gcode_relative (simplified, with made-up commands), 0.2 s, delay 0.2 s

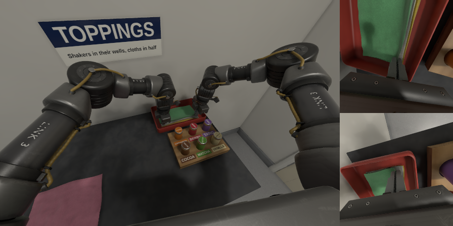R 606 -258 37, 16 3 -99, -97 -16 -16, 3. L 569 -40 38, 16 3 -99, -97 -16 -16, 3. Base. Head -9 46. Camera 130 -12 568, 69 -10 -72, -15 -99 0

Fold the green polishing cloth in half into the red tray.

T1 G91 G1 X0.0 Y0.0 Z0.0 A0.0 B0.0 C0.0 S28.5
T2 G91 G1 X0.2 Y-0.1 Z0.6 A0.0 B0.0 C0.0 S28.5
